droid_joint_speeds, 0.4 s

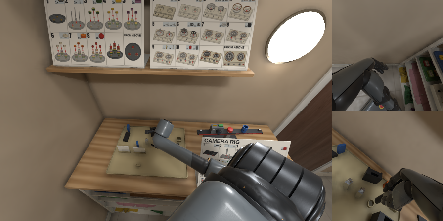R joints -5 27 -15 106 -10 -76 65, 506 -358 1010, 2 -2 -100, 74 -68 3, 11, tips 17 32 123, 25 58 125, 6 61 124, -13 42 56. L joints -28 6 9 74 61 -35 19, 245 303 725, 26 -76 -60, -49 -64 59, 96, tips 17 13 122, 29 -106 123, 6 -107 125, -18 -107 121. Torso joints 894. Base. Head -40 42. Camera 115 -54 1656, 57 -48 -67, -64 -77 0

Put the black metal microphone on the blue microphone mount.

[-0.39, 0.31, 0.41, 0.55, 0.45, -0.02, -0.38, 1.00, 0.000, 0.000, 0.000, 0.000, 0.000, 0.000, 0.000, 0.000, 0.000, 0.000, 0.000, 0.000, 0.01, 0.00, 0.00, -0.02, 0.01, 0.00, -0.01, 0.00, 0.000, 0.000, 0.000, 0.000, 0.000, 0.000, 0.000, 0.000, 0.000, 0.000, 0.000, 0.000, 0.002, 0.000, 0.000, 0.000, 0.00, 0.00]
